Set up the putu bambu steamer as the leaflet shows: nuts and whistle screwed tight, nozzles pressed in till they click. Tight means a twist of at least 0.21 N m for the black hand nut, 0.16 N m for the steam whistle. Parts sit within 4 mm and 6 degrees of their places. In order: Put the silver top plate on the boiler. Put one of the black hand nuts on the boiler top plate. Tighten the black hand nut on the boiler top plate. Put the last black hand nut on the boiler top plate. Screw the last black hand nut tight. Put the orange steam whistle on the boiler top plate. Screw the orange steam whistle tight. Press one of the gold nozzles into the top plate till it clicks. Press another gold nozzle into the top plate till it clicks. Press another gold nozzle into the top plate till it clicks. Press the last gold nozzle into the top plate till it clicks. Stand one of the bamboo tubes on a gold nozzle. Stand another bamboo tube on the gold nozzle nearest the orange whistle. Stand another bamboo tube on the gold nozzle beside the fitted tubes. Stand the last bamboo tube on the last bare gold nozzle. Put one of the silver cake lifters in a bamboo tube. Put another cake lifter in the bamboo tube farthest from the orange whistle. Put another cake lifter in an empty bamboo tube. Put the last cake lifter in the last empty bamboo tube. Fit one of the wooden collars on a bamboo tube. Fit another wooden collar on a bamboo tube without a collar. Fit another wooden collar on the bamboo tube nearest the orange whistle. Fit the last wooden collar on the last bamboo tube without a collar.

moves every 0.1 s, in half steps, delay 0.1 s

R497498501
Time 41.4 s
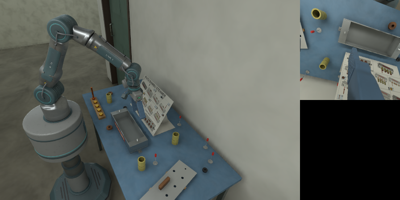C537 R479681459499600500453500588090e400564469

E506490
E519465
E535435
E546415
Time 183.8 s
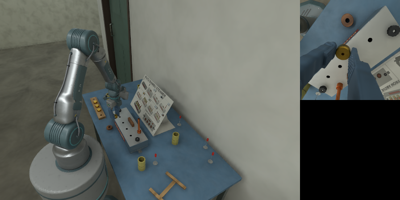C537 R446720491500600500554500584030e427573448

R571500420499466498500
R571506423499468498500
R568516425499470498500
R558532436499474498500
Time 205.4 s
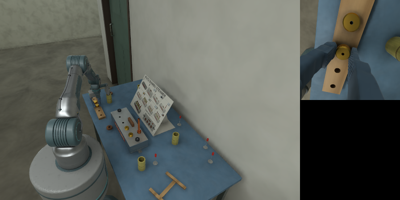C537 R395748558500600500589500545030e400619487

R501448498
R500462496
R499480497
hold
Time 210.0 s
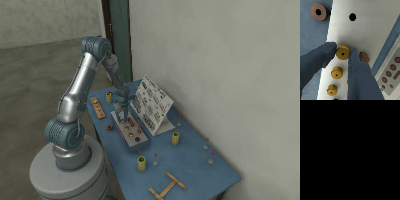C537 R457733495500600500589500545030e438583456

R499514497
R499516497
R499516497
R499516497
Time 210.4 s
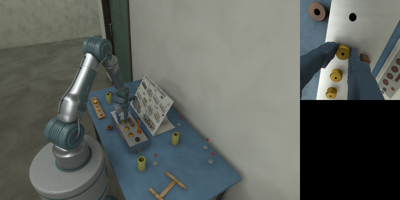C537 R457735495499600500589501546030e439585458

R499510497
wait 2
R499504497
R499500497
R499496497
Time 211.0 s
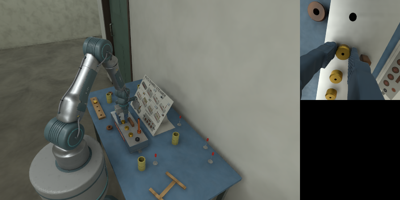C537 R457736495500600500589500546030e439585458

R499494497
R499492497
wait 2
R499494497500500500510
R499494497500500500508
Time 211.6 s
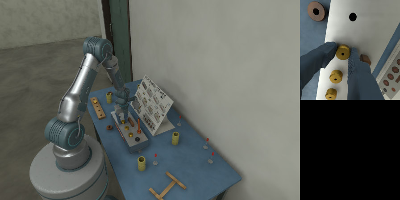C537 R457736495500600500589500545030e439585458

hold
hold
R501494498
R503490499
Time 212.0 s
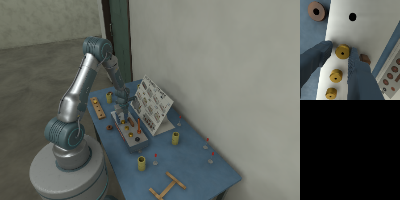C537 R457736495500600500589500545038e439585458

R503482499
R501474498
R496460503
R488442510
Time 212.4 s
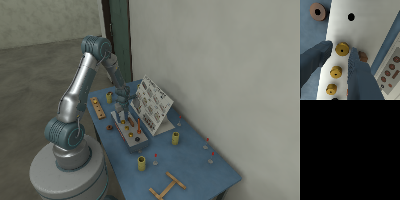C537 R458732495500600500589500545038e438583456

R475440523500500500506
R458454539
R444474557
R432488571
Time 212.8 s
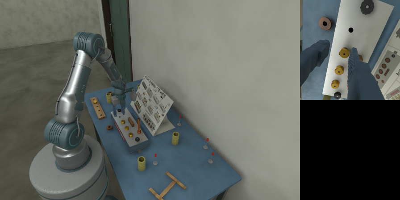C537 R451721502500600500589500545044e432577452

R425496576
R423498577
R424498578502502501500
R425498576
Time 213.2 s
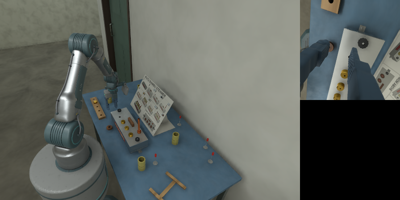C537 R435721519501600499589500545044e423581459

R426498577
R423496578
R423498578
R423498578502502501500
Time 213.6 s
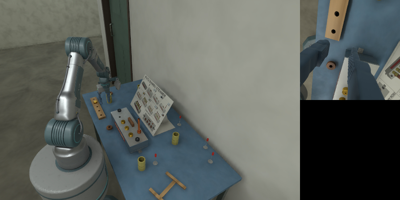C537 R419721536501600500590500545044e414587468

R425504579
R425514577
R429528574
R430540571
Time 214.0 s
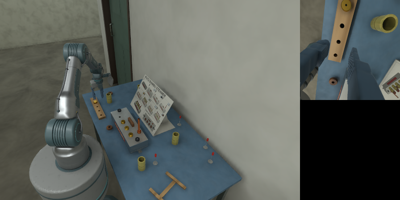C537 R403723554501600499590500544044e405598477

R436546567502502501500
R443548559
R456538546
R472524527
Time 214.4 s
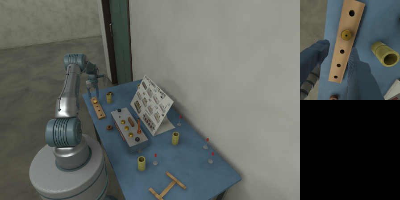C537 R390733567501600499590500543044e398616486

R486510511
R495502502
hold
hold
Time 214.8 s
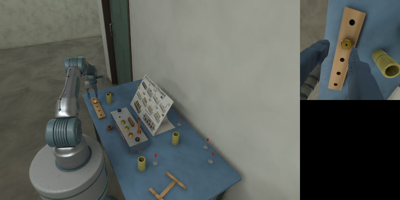C537 R387736570500600500590500543044e396623488

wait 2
R503496499
R504498502
R505506503
R508514502
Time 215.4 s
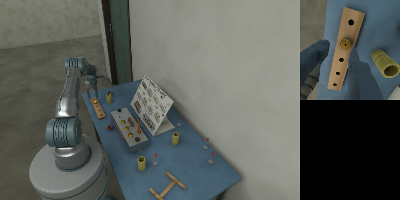C537 R388736571500600500590500543044e396623488

R506526501
R503538499
R499544497
R499540497
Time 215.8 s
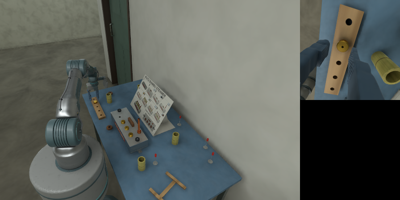C537 R389742572500600500590500543044e397628490

R499528497
R499514497
R495506496
R494502495
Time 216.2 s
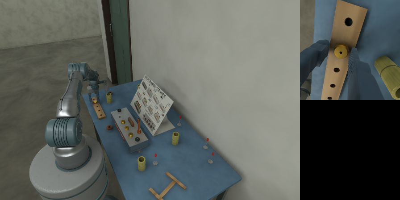C537 R389749572500600500590500543044e397633491

hold
R497498496
R499496497500500500460
R500496496500500500460
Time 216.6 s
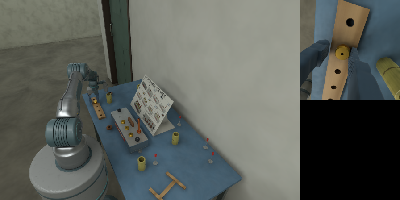C537 R388750571500600500590500543044e396633491

R500496496500500500460
R499498497502500501469
R499496497
R499490497500500500500
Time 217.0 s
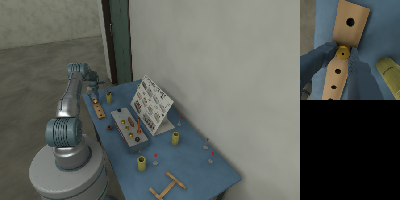C537 R388750571500600500590500543030e396633491

R499480497
R499460497
R499448497
R499450497
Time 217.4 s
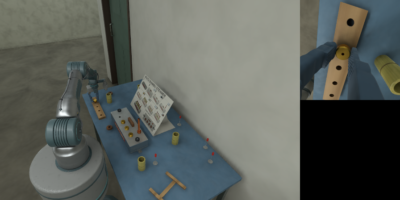C537 R388745571500600500590500543030e396630490

R500464496
R499478497
hold
hold
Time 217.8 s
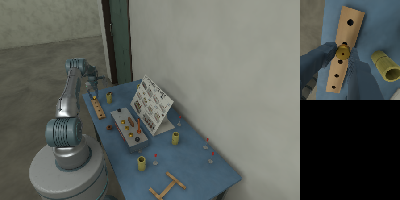C537 R388739571500600500590500543030e396625489

hold
R502480496
R503462493
R516438481
R530424465
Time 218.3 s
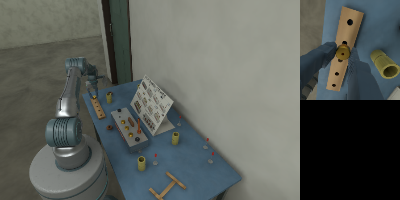C537 R389735571500600500590500543030e397622488

R549424448
R562440434
R571466425497502501500
R575486421
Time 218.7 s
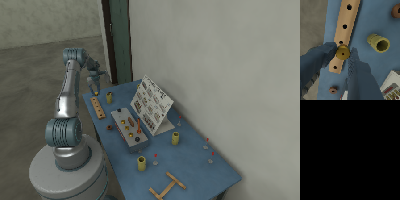C537 R398721561500600501590500543030e402604480

R578498419498502499500
R577498419
R578496417
R578496417500502500500
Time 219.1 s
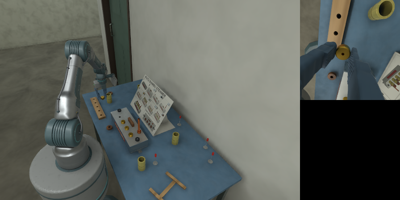C537 R415720545499600500591500542030e411593472

R577496419
R577498421498502499500
R577504420
R574514421
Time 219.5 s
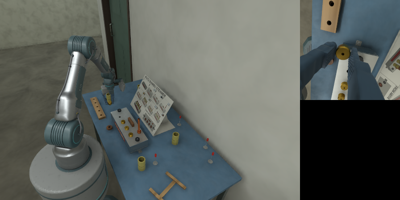C537 R432720528499600500591501540030e420585464

R566528429499502497500
R556538442
R537536459
R522522475
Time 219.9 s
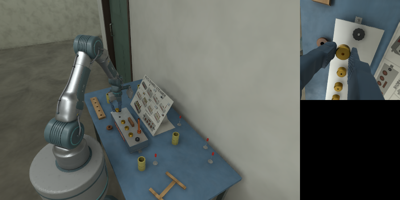C537 R446726513500600500592500540030e429583461

R508508486
hold
hold
hold
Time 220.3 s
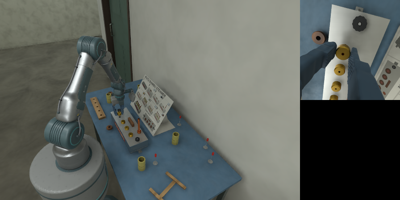C537 R449730510500600500592500540030e431585461

R501498498
R501502498
R499508497
R499510497
R499506497
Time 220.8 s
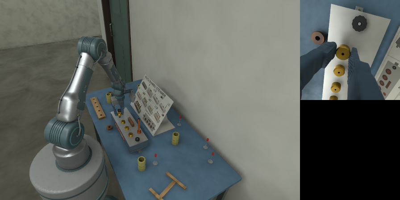C537 R449731510500600500592500539030e431586462

R499504497
R499504497
R499506497
R498510499
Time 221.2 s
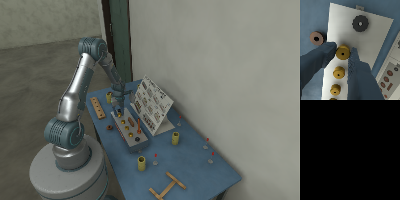C537 R449733510500600500592500539030e432587463

R499512497
R499514497
R499516497
R499516497
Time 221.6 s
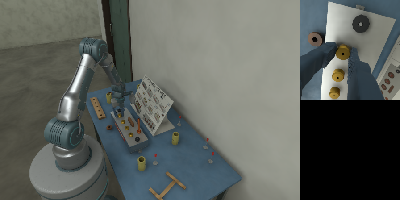C537 R449735510500600500592500540030e432588464

R499516497
R499510497
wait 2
R499504497
R499500497
R499496497
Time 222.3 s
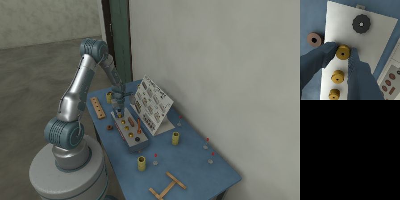C537 R449736510500600500592500540030e433589465

R499494497
hold
hold
R499494497502500501510
R499494497502500501508
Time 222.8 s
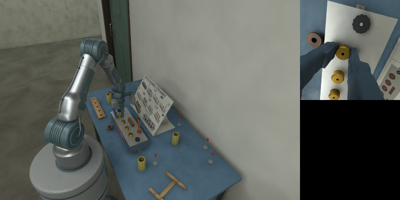C537 R449736510500600500592500540030e432589465

R499494497500500500500
hold
R501494498
R503490499
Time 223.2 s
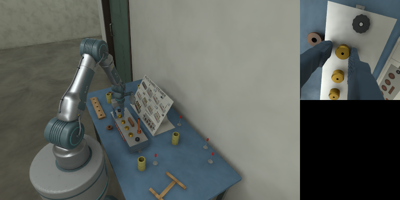C537 R449736510500600500592500540038e432589464

R503480499
R503470497
R507450490500500500520
R518428479
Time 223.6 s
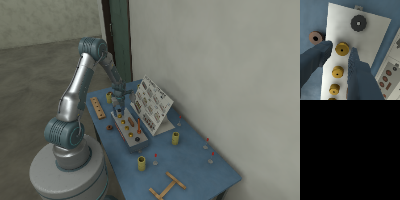C537 R450731510500600500592500540038e432586462

R532412466
R547412453
R557420444
R565424441500498500500
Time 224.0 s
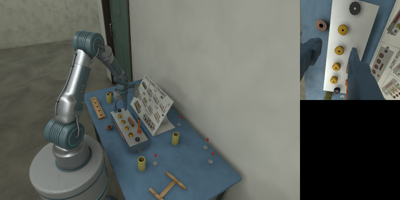C537 R458713503500600500592500540058e432576450

R571428441
R576434441
R581450440498498499500
R590470439
